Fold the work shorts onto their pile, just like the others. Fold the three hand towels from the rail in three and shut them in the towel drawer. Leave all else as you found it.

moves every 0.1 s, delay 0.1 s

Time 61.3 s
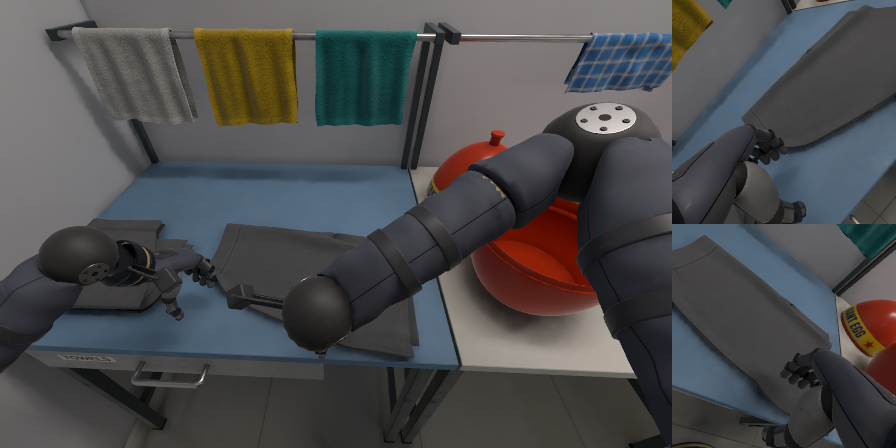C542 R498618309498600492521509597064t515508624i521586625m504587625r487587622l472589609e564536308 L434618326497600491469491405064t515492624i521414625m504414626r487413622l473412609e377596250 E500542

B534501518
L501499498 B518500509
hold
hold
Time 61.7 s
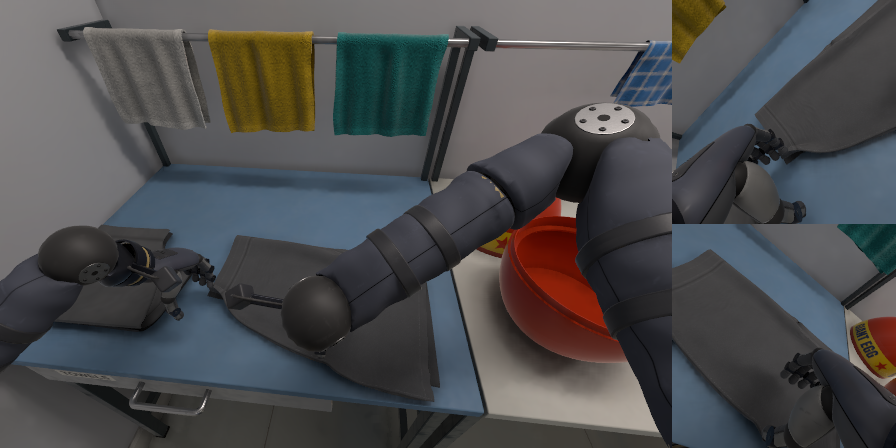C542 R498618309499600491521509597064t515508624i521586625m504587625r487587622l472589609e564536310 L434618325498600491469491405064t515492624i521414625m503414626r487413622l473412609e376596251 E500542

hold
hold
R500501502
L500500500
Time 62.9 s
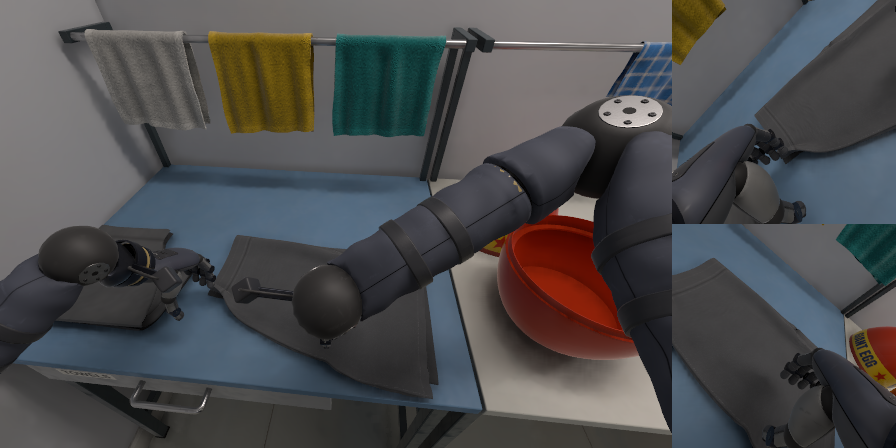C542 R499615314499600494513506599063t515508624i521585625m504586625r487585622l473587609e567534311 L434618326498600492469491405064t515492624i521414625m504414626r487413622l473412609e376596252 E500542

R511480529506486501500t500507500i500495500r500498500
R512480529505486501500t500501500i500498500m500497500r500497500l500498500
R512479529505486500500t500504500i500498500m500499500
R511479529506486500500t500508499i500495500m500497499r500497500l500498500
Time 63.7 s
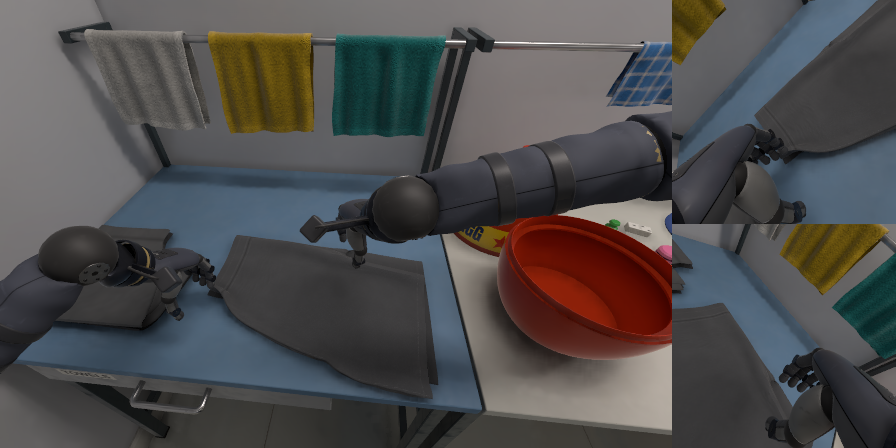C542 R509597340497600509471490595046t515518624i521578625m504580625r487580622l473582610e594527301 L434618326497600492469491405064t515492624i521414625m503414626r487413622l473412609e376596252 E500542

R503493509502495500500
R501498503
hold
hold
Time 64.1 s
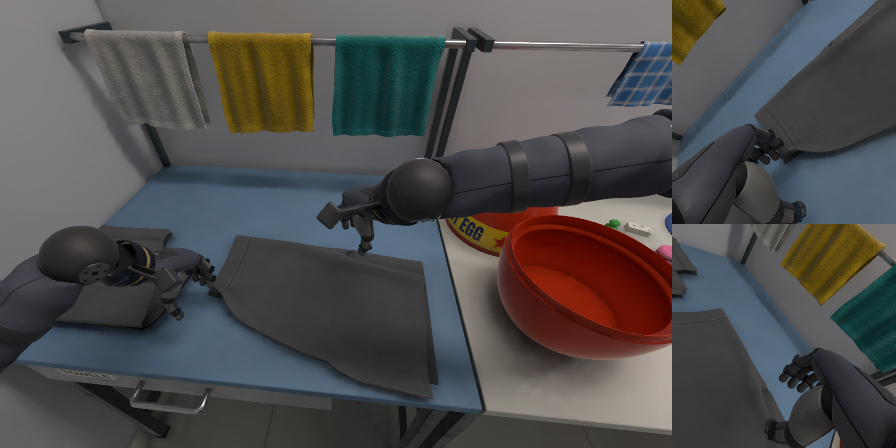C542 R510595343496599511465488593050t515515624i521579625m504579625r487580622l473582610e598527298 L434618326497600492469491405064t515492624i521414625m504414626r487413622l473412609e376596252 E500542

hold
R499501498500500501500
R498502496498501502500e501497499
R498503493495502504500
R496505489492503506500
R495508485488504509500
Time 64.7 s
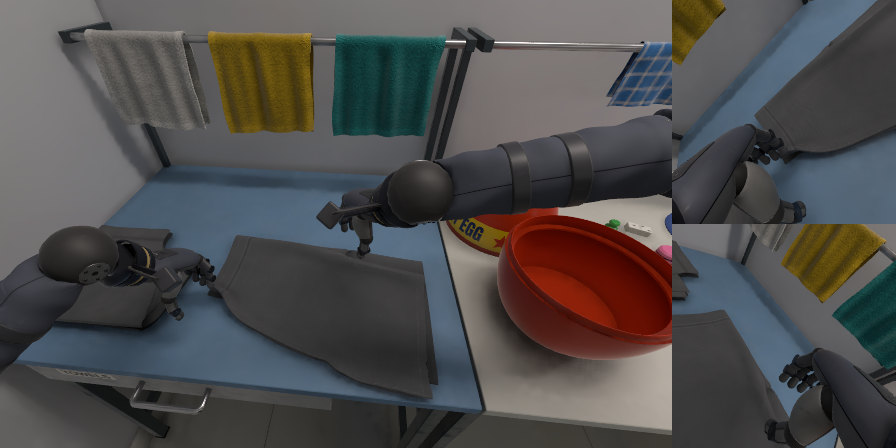C542 R509595342493599508466490594050t515514624i521579625m504579625r487580622l473582610e598527298 L434618326497600492469491405064t515492624i521414625m503414626r487413622l473412609e376596252 E500542

R493508482486505511500
R491507479483507512500
R489506475480508514500e507509499
R488504472478509516500e508511498
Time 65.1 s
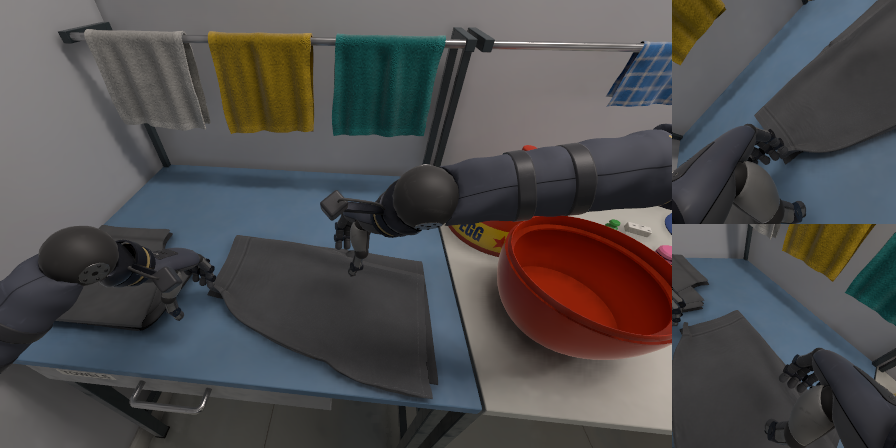C542 R506599333477597488475506597050t515514624i521579625m504579625r487580622l473582610e600531298 L434618326497600492469491405064t515492624i521414625m503414626r487413622l473412609e376596252 E500542

R487501471475511517500e510515498
R486497470472513519500e511515497
R485493470470514519500e513515496
R485488471468515520500e513517495
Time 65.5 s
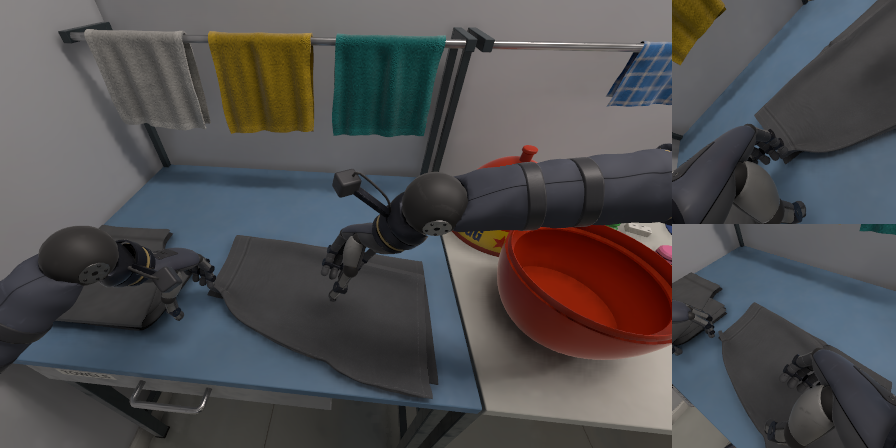C542 R499599319449577461485537592050t515514624i521579625m504579625r487580622l473582610e605537297 L434618326498600492469491405064t515492624i521414625m503414626r487413622l473412609e376596252 E500542

R486483474466517520500e513519494
R487478478463519520500e513519493
R490474483461519520500e513521492
R493471489459520520500e514519490
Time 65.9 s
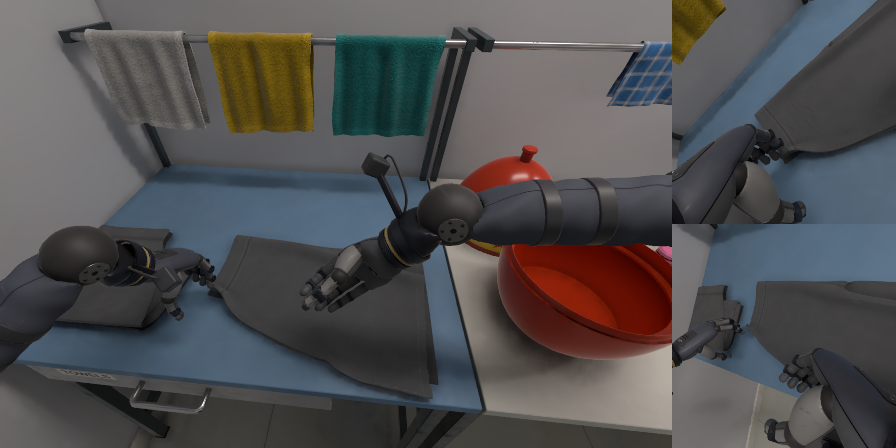C542 R491589307420532450489575565050t515514624i521579625m504579625r487580622l473582610e610544295 L434618326497600492469491405064t515492624i521414625m504414626r487413622l473412609e376596252 E500542

R496470496457521519500e514519489
R499471502455521518500e515521488
R503473508454520518500e514520488
R508476514453520518500e513519486
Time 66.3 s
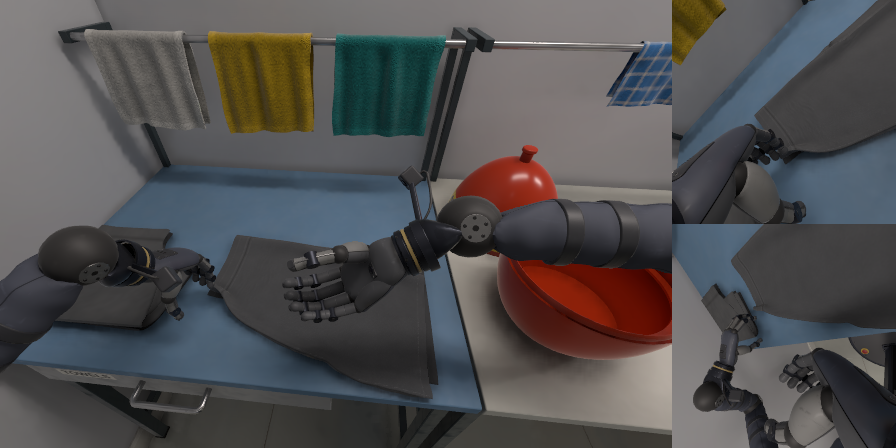C542 R488574306405479476476596511050t515514624i521579625m504579625r487580622l473582610e616553290 L434618326498600492469491405064t515492624i521414625m503414626r487413622l473412609e376596252 E500542

R513480519452520516500
R516486521452520515500
R519493522452519515500
R522500523451518515500
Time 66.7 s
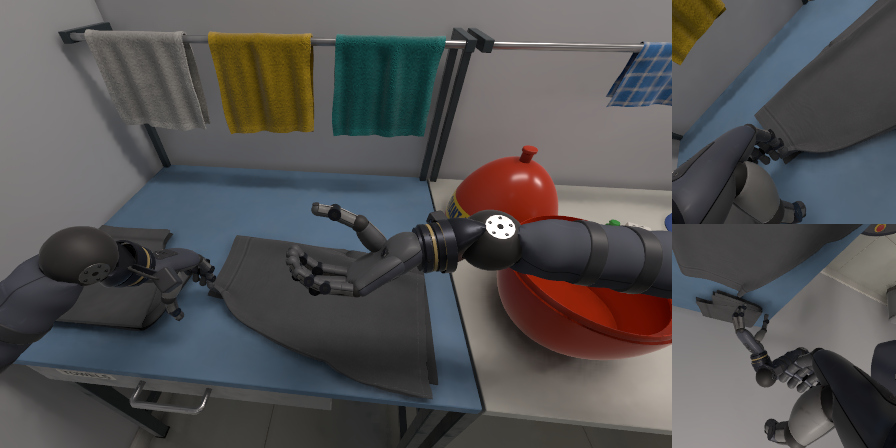C542 R494565316414459531449575458050t515514624i521579625m504579625r487580622l473582610e622560283 L434618326498600492469491405064t515492624i521414625m503414626r487413622l473412609e376596252 E500542

R523506522452517514500
R524512519453517513500
R524517515454516513500
R523520511455515512500
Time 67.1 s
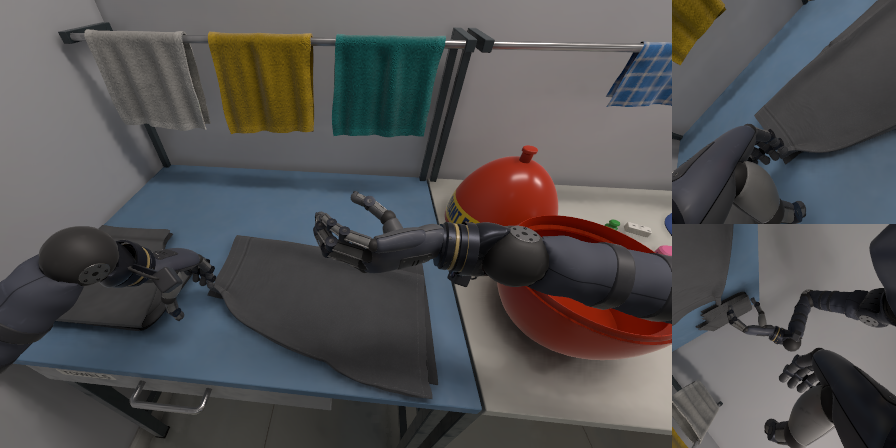C542 R505568327436484575423519439050t515514624i521579625m504579625r487580622l473582610e627566275 L434618326498600492469491405064t515492624i521414625m504414626r487413622l473412609e376596252 E500542

R523523507456513511500
R521524502458513511500e508504483
R519524498460512510500e507507483
R517524494462511509500e507505484
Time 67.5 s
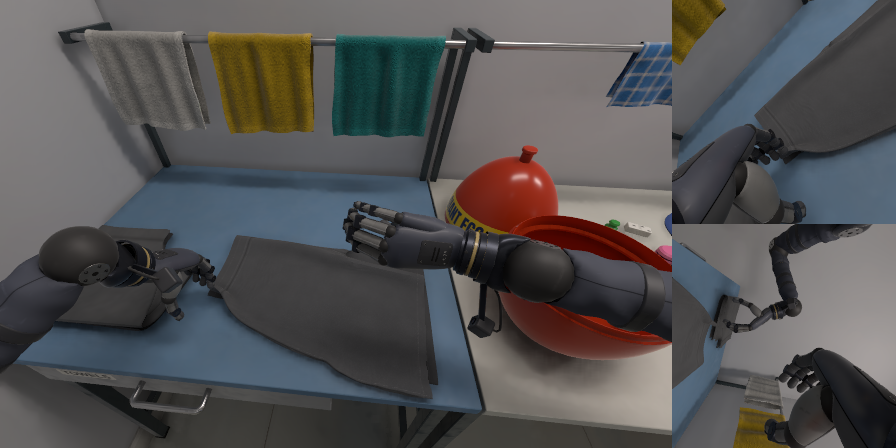C542 R516580331453530583413469462050t515514624i521579625m504579625r487580622l473582610e631568267 L434618326497600492469491405064t515492624i521414625m503414626r487413622l473412609e376596252 E500542

R515523491465510509500
R513521489468509508500
R512518487470508507500
R510516487473508506500e504501488
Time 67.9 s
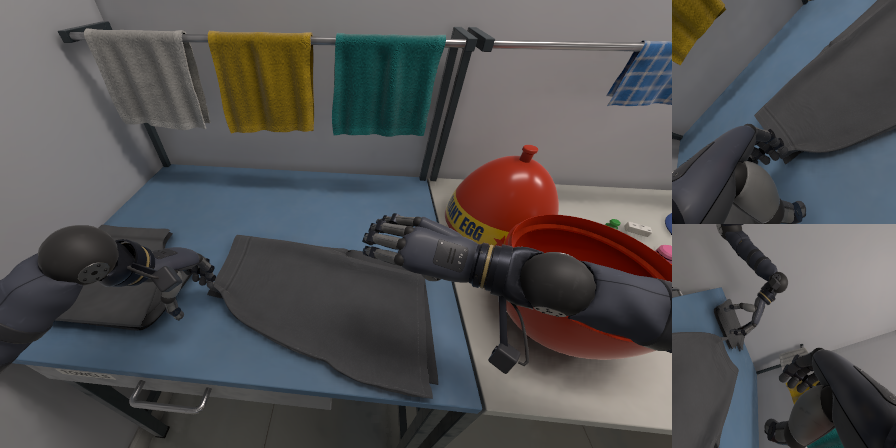C542 R523591327458565563416446499050t515514624i521579625m504579625r487580622l473582610e634568261 L434618326497600492469491405064t515492624i521414625m503414626r487413622l473412609e376596252 E500542

R508513487476507505500e502503490
R506512487479505505500e502502491
R505509489482504504500
R503507491486504503500
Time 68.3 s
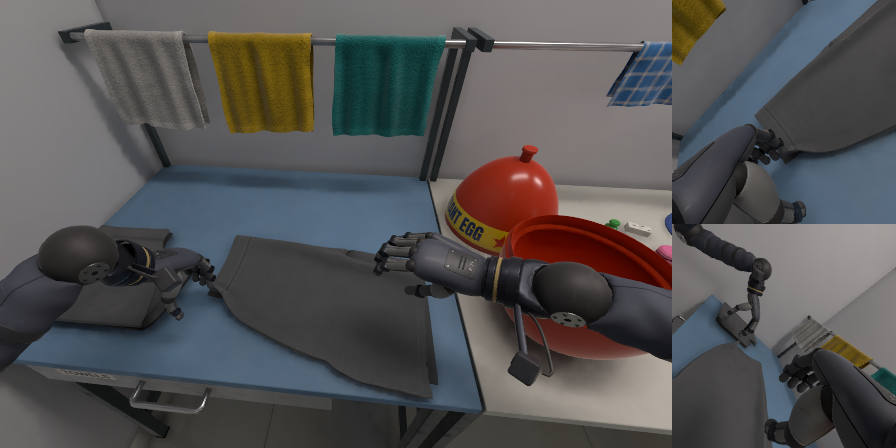C542 R526598320457581540422444529050t515514624i521579625m504579625r487580622l473582610e636569256 L434618326497600492469491405064t515492624i521414625m504414626r487413622l473412609e376596252 E500542

R503505493489503502500
R502503494492502501500
R501501497496501501500
hold
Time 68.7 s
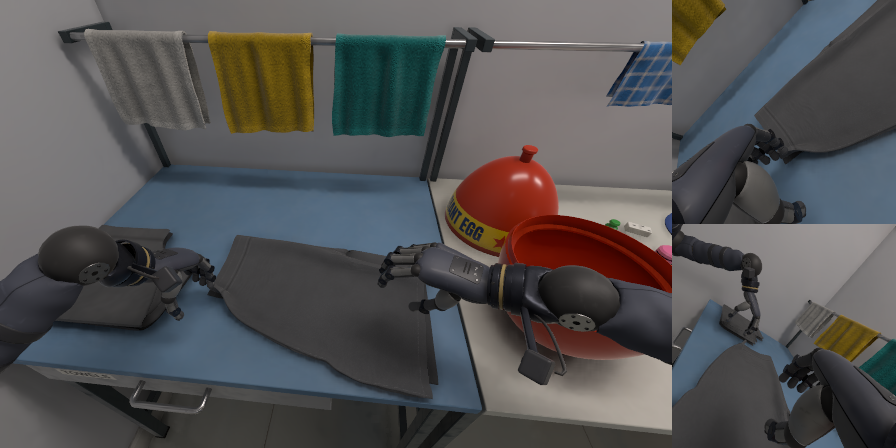C542 R528601316456586527426448542050t515514624i521579625m504579625r487580622l473582610e636568254 L434618326497600492469491405064t515492624i521414625m503414626r487413622l473412609e376596252 E500542

hold
L500499506499499500500
R500500500 L501498513498498501500
L501498519497497501500
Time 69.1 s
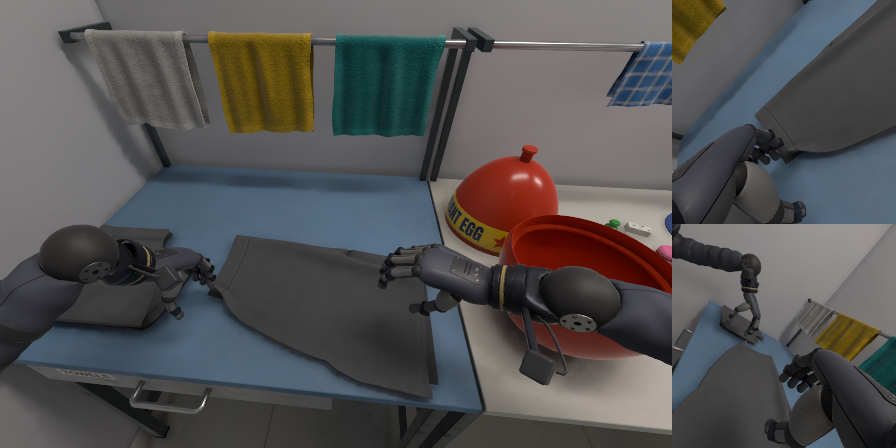C542 R528601316455586526426448543050t515514624i521579625m504579625r487580622l473582610e636568254 L434618327498600491470491405064t515492624i521414625m503414626r487413622l473412609e377596254 E500542

L501498523496496501500
L501498523495495501500
L501499521495494502500
L501502514495495502500
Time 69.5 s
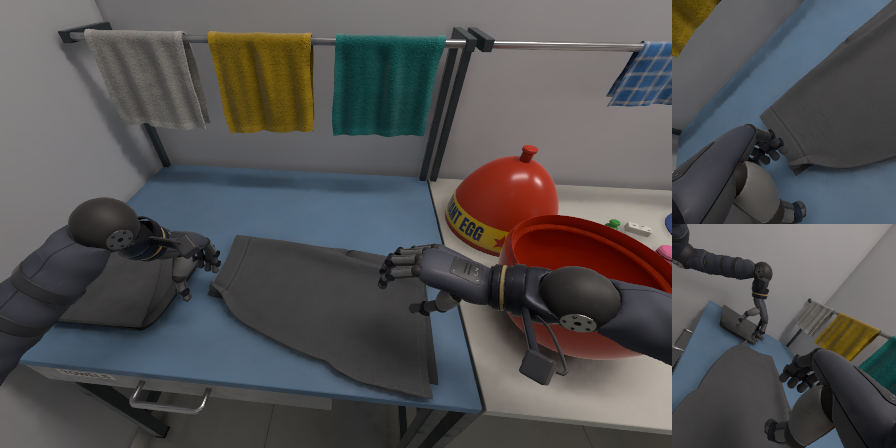C542 R528601316455586526426448543050t515514624i521579625m504579625r487580622l473582610e636568254 L435617336497599485476484404064t515492624i521414625m503414626r487413622l473412609e383598265 E500542

L500506507496497501500
L500515503497499501500
L500523501498500501500
L500525500498500500500
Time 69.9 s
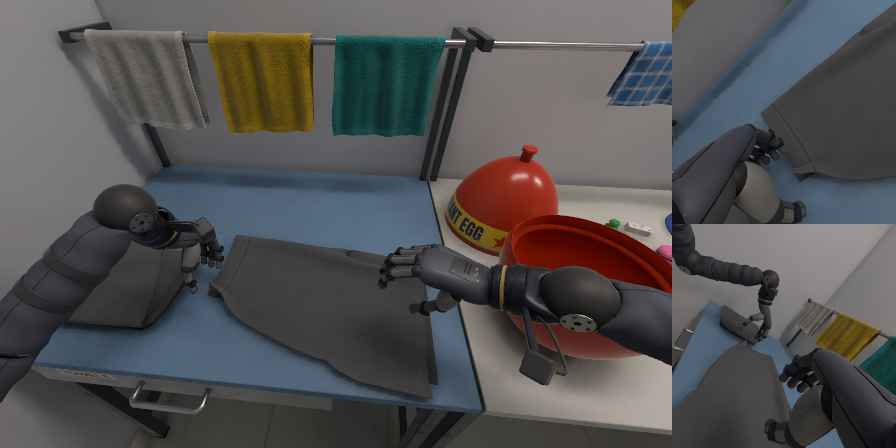C542 R528601316455586526426448543050t515514624i521579625m504579625r487580622l473582610e636568254 L435620340495597478481477404064t515492624i521414625m503414626r487413622l473412609e386599270 E500542

L500521499498500500500
L500513497
L499505493499500500500
L498500487
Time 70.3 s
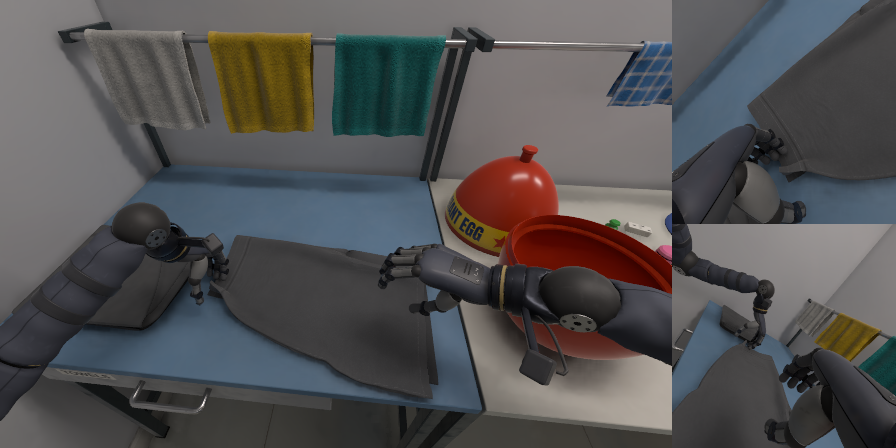C542 R528601316455586526426448543050t515514624i521579625m504579625r487580622l473582610e636568254 L435629339495597475481474405064t515492624i521414625m503414626r487413622l473412609e387602267 E500542

L498500480
L498500476
L497500474
L497501474
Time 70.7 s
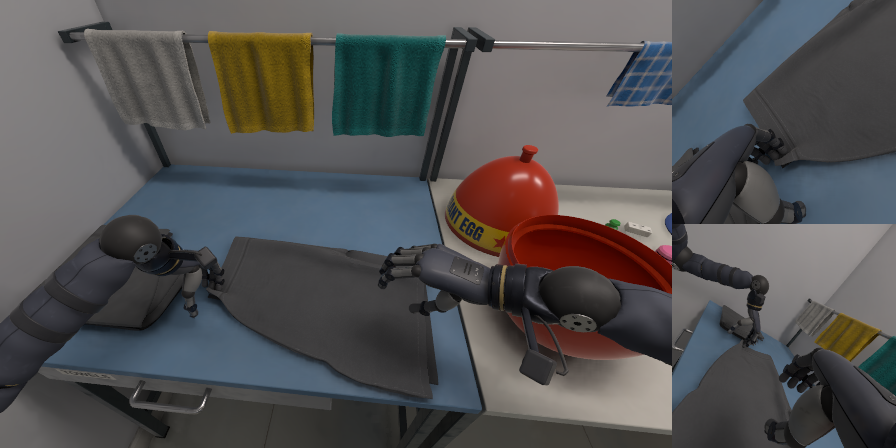C542 R528601316455586526426448543050t515514624i521579625m504579625r487580622l473582610e636568254 L434629333495597475481474405064t515492624i521414625m503414626r487413622l473412609e383601262 E500542

L498500477
L498497480501501500500
L499493484502502500500
L500488487502503500500
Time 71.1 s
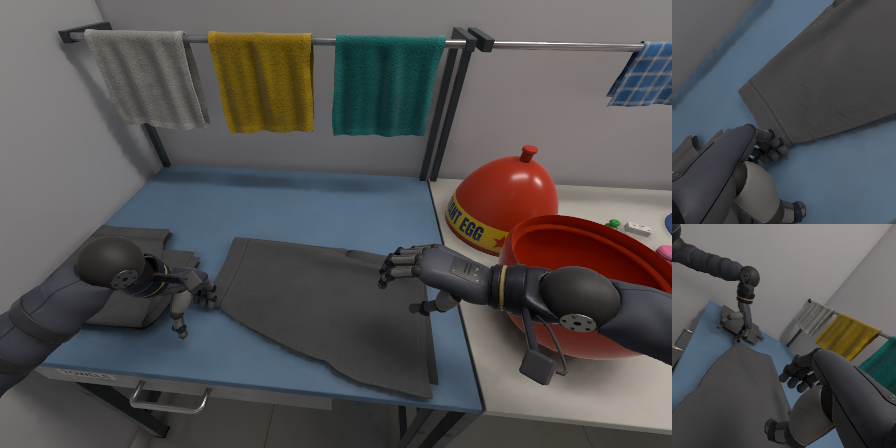C542 R528601316455586526426448543050t515514624i521579625m504579625r487580622l473582610e636568254 L433629321495597476481475405064t515492624i521414625m503414626r487413622l473412609e378598253 E500542

L500485490502502499500
L501486493502502499500
L501489495
L500494497500501500500
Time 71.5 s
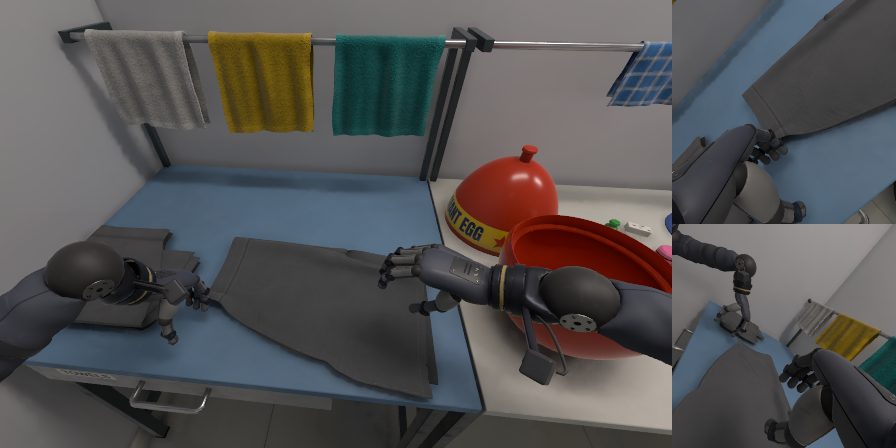C542 R528601316455586526426448543050t515514624i521579625m504579625r487580622l473582610e636568254 L433624317495598479477478405064t515492624i521414625m503414626r487413622l473412609e374594250 E500542

hold
hold
hold
R500500499500500499500 L506497504501502500500
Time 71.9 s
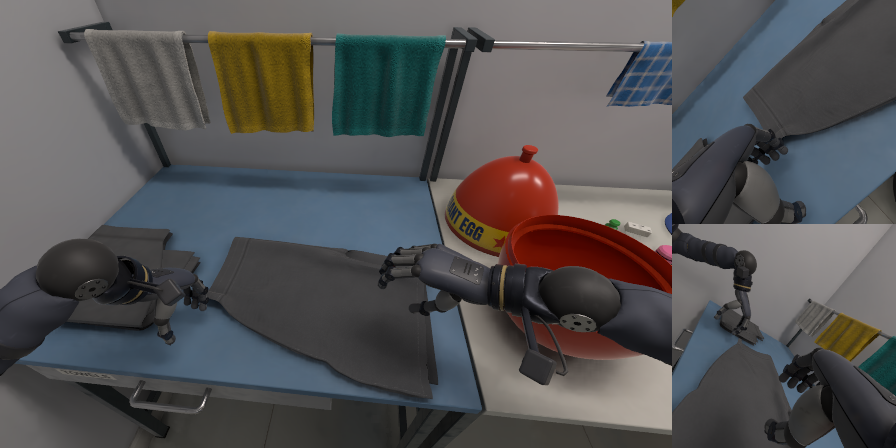C542 R528601316455586526426448543050t515514624i521579625m504579625r487580622l473582610e636568254 L433622316495598480476479405064t515492624i521414625m503414626r487413622l473412609e374594250 E500542

R501501498499499498500i500501500m500501500 L513493507501505499500t500499500r500501500l500501500
R501501498498499497500 L518490510502507499500i500501500m501501500
R502502498498499497500t500499500r500501500l500501500 L522489512502509499500i499500500m501500500r500502500l500501500
R502502497499498497500 L528487514502511499500t500495500i499503500m500502500
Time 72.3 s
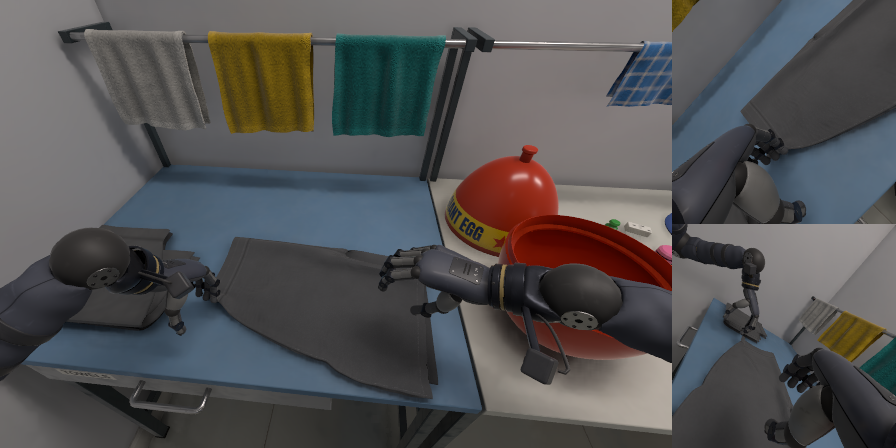C542 R528601315458588524424452543051t515514624i521580625m504580625r487580622l473582610e636567254 L439618319494598482468481407063t515492624i521414625m504414626r487414622l473413609e377596255 E500542

R502503496498497496500i500501500m500501500l500501500 L533486515503512498500t500498500m500503500r500502500l500501500
R503504496497497495500t500499500r500501500 L536486516504513498500t500493500i500504500
R503504496498498495500t500498500r500501500l500501500 L537487516503514498500t500499500i500501500r500502500l500502500
R503505495498498496500 L537490516503514498500l500501500
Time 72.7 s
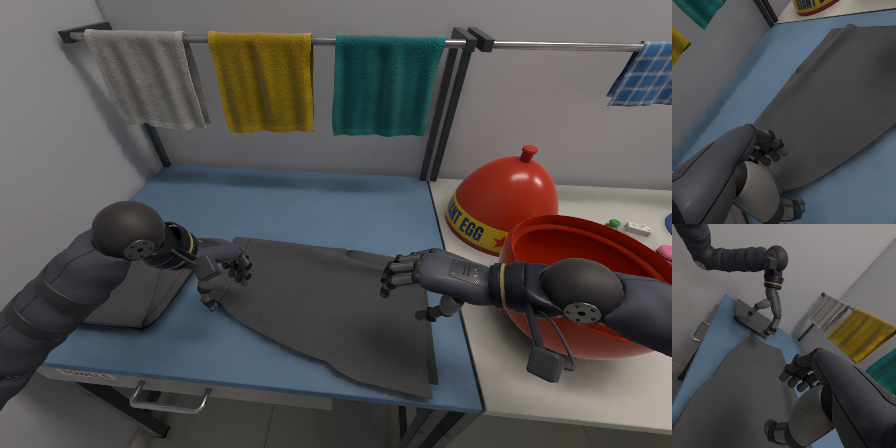C542 R529603313462590520420457541052t515514624i521580625m504581625r487581622l472583610e636567255 L452613326494599487453486413057t515489624i521417625m504417626r488416622l473414609e386600269 E500542

R503505495497498496500i500501500m500501500r500501500l500501500 L538493515504514498500i501500500m500501500l500501500
R503505495497498495500 L539496515503514498500i500501500
R503506495498497495500t500499500i500502500m500502500r500502500l500501500 L539498515502515499500t500499500i500501500r500501500l500501500
R504506495498497495500r500501500 L539500515501515499500t500499500m500501500
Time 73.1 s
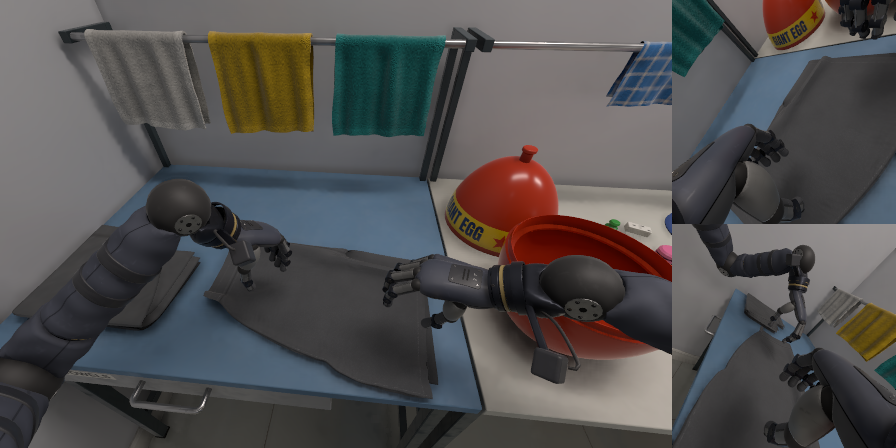C542 R531605311469594515415465540054t515512624i521581625m504581625r487582622l472584610e636566256 L471610334494600493432491427055t515488624i521418625m504418626r488417622l473415609e398601282 E500542

R504506496498498495500t500498500i500502500r500502500l500502500 L540501515501516499500r500501500l500501500
R504507495498497495500 L541502515500516499500i500501500r500501500
R505508495498497496500m500502500r500502500 L542502515500516499500
R505508494498497496500i500501500 L542503514501516499500m500501500
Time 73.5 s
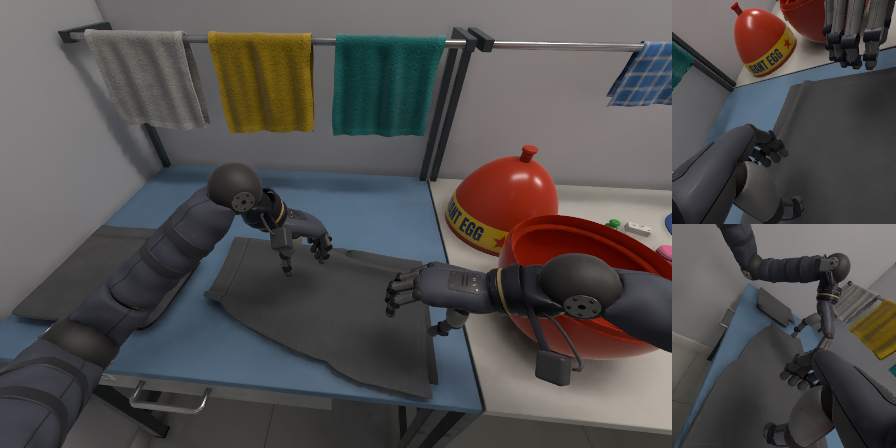C542 R533609308475596511411473537058t515510624i521583625m504583625r487584622l472586610e636566256 L489610341493600495417491446054t515487624i521419625m504418626r488418622l473417609e412600293 E500542

R505509494498497495500t500498500i500502500l500501500 L542503512501515499500t500499500r500501500
R505510494498497495500r500501500 L542503511501515499500
R505510495498497495500m500501500 L541504509501516499500
R505510495498497496500 L541505506500516499500
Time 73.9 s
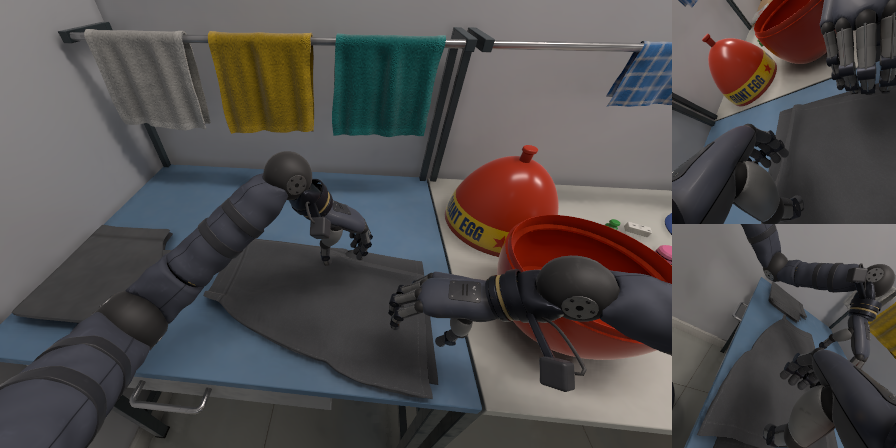C542 R536613306482598507408480534061t514509624i521585625m504584625r487585622l472587609e636567256 L508612346493600497406492467053t515487624i521419625m504419626r488419622l473417609e428597301 E500542

R505511495498497496500 L540505503500515499500
R505512495499498496500 L539507500501514499500
R504512496499498496500 L538510499501512500500
R503512496499498497500 L537515498500511500500
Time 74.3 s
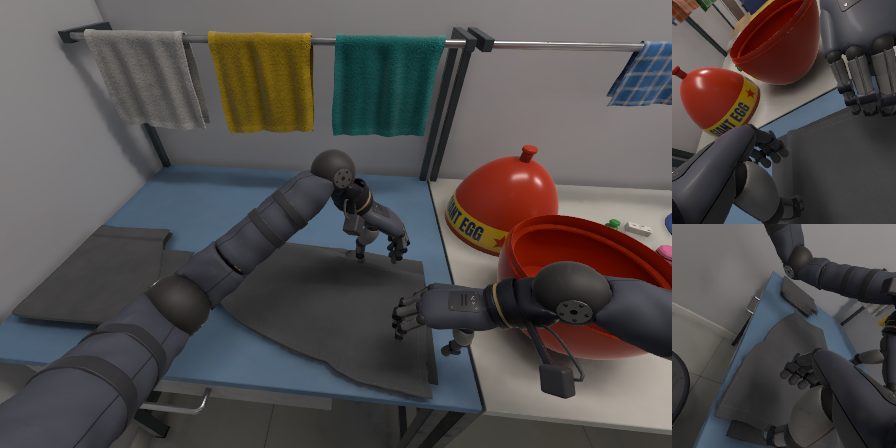C542 R538618304488599504406487530062t514509624i521585625m504585625r487585622l472587610e636567256 L525615347493600499401493490053t515486624i521419625m504419626r488419622l473417609e443594305 E500542

R503513497 L535517498500511499500e525490503
R502512497500499498500 L530517498501509499500e518485505
R502510498499499498500 L525515498501507499500e515484505
R501508498499499499500 L520513498500506499500e513486504
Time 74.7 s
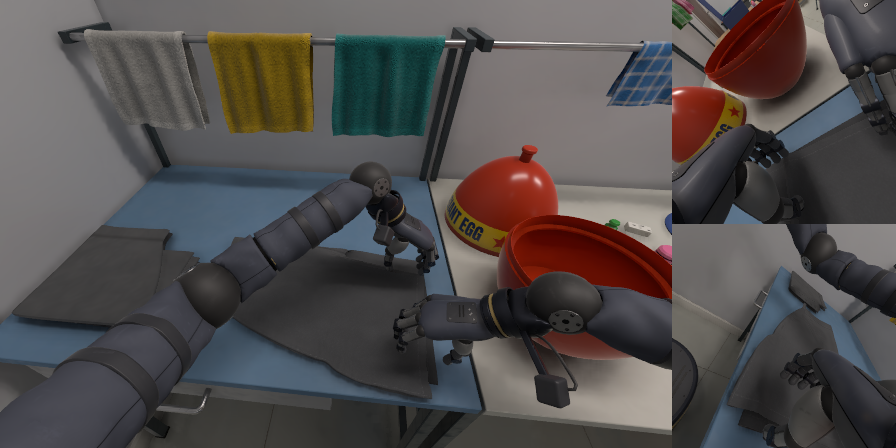C542 R539624302491600503405490528062t514509624i521585625m504585625r487585622l472587610e635569256 L540622346493600500400493505053t515486624i521419625m504419626r488419622l473417609e455589307 E500542

R501506499500499499500 L514510499500505500500e511490502
L508505500e506495500
hold
R499500499
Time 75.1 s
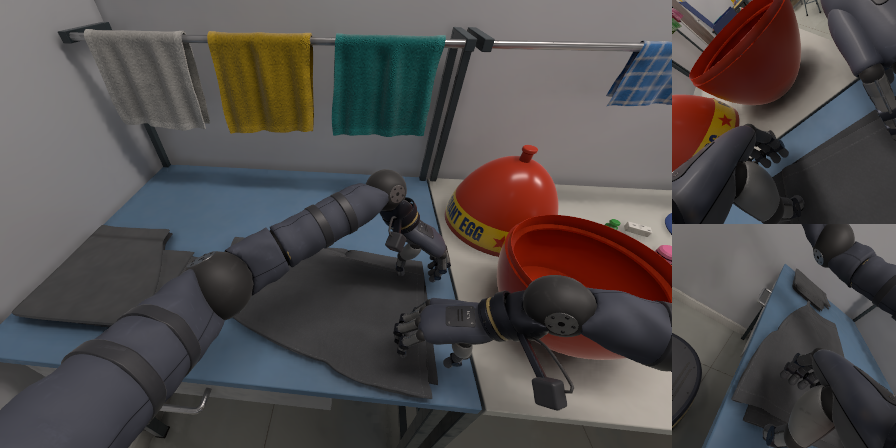C542 R540626302492600503404492528062t514509624i521585625m504585625r487585622l472587610e635569256 L545626346493600501401493511053t515486624i521419625m504419626r488419622l473417609e460584308 E500542

hold
hold
R501504500 L501504499
R502509500500499500500 L502509499e500500500
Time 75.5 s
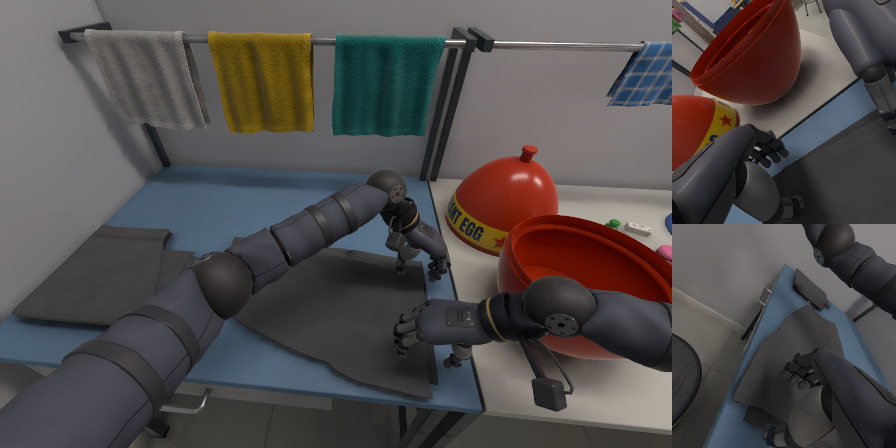C542 R540626302492600503404492527062t514509624i521585625m504585625r487585622l472587610e635569256 L545626346493600501401493511053t515486624i521419625m504419626r488419622l473417609e460584308 E500542

R503512500500498500500 L503512499e500499500
R503513501500498500500 L502512500e501499500
R502511501 L502511500e501500499
R501509500500499500500 L501509500
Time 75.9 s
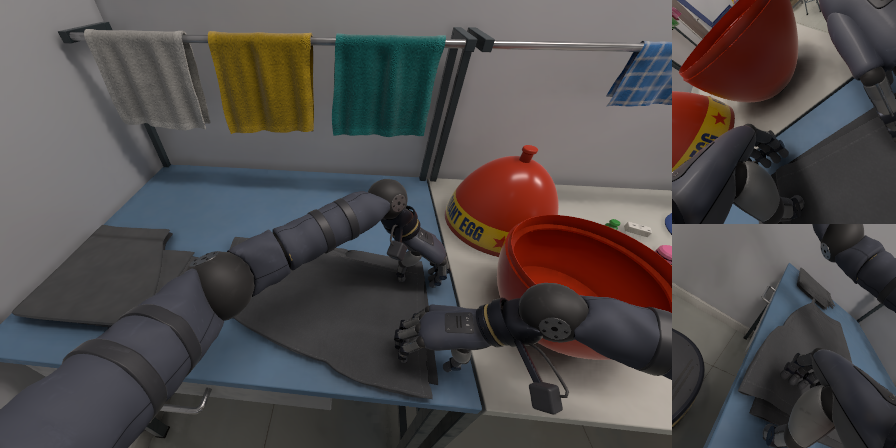C542 R541631302492600502404492525062t514509624i521585625m504585625r487585622l472587610e635571256 L547631346493600501401493511053t515486624i521419625m504419626r488419622l473417609e461584308 E500542

R500508499 L501507500e500499500
R500506500 L500506500e498497501
R500505500t501500500 L499504500e498497502
L499505500e498498501
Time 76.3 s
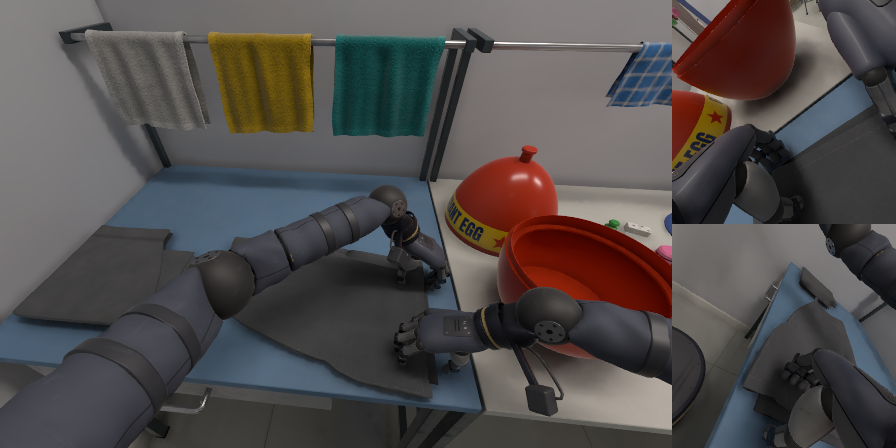C542 R541634302492600502403492524062t514508624i521585625m503585625r487585622l472587610e635572257 L547634346494600501401494511053t515487624i521419625m504419625r488419622l473417609e461584308 E500542

R500505500 Li500501500e499498501
Rt501500501 Lt500501500
hold
hold
R499505500t501504500i500498500m501499500r500494500l501494500 L498505501t500497500i500502500m500501500r500506500l500506500
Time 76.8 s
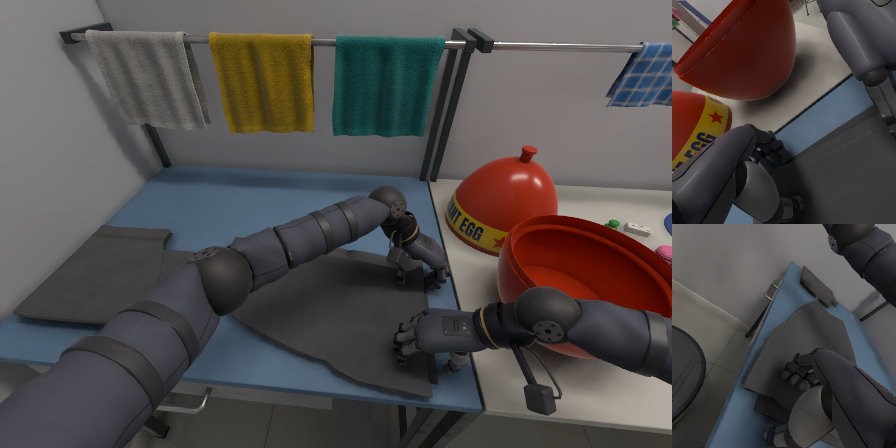C542 R541634303493600502403493525062t514508624i521585625m503585625r487585622l472587610e635572257 L547634346494600501401494511053t515487624i521419625m504420625r488419622l473417609e460582309 E500542

R498506501500500502500t501512499i500494500m501497500 L497505501t501489499i500505500m500503500e498497501
R497506501t502523498i500488500m500494500 L496505501t502479497i500511499m500506499l500505500e497496502
R497505501500500503500t502528496i499488499m500494499r500498500 L496505501500500502500t502476495i500514498m500507498r500503500l500503500e498495502
R496505501t503534493i499484498m500491499r500496500l500497500 L496505501t502471492i500519497m500510498r500504500l500504500e498496502
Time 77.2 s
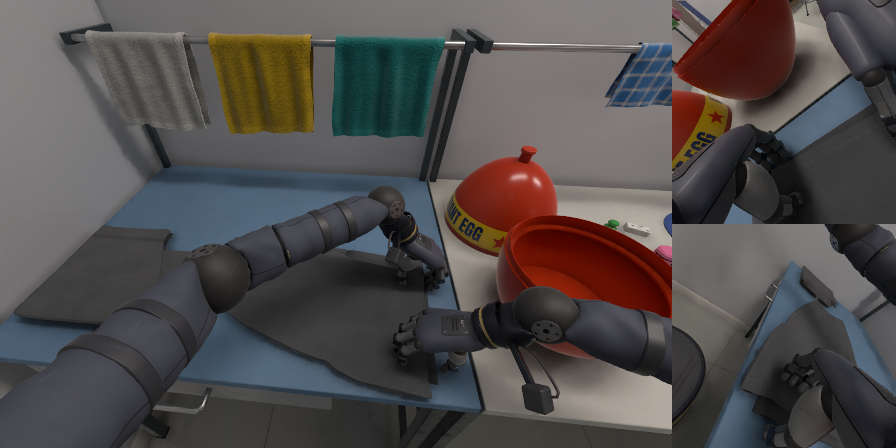C542 R541634303493600502403492525055t515511624i521579625m504582625r487580622l473581610e634572258 L547634346494600501401494511042t515479624i521422625m504422625r488424622l473422609e459581310 E500542

R496504501501500503500t503529491i499482496m500488498r500492500l500492500 L496504501500500502500t502475491i500518496m500511498r500506500l500506500e498495502
R497503501t501517495m500489499r500490500l500490500 L496503501500500502500t501484494m500509499r500507500l500507500e499494502
R498502500500500502500t500503500i500492499m500492500r500490500l500491500 L497502501500500502500t500494499i500507499m500507500r500508500l500508500e499495501
R498502500500500502500t499496503i501496500r500492500l500492500 L497502501500500502500t500501502i500505500r500507500l500507500e500496501
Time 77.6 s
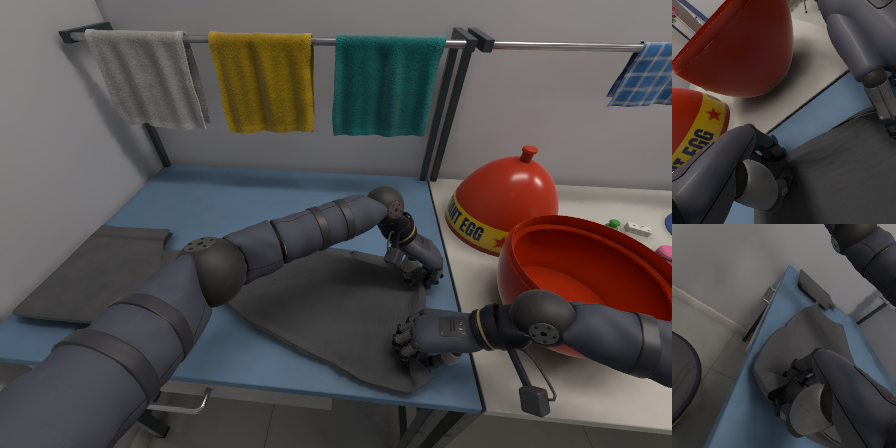C542 R539635303489599503404489524007t517545617i520564623m504570623r487573622l473574610e634573258 L545635346492600501401492511003t517454617i521438623m504434623r488430622l472428609e459579310 E500542

R498502501t499493504i501498501r500494500l500494500 L497502501500500502500t499505503i500503501m500502501r500505500l500505500
R499502500500500501500t499492504i500500501m500499501r500495500l500495500 L497502501t499507503i500502500r500505500l500504500
Rt499493502i500501501m500499501r500496500l500496500 Lt499507503i500500501m500500501l500504500
Rt499494502r500497500 Lt499507503r500503500
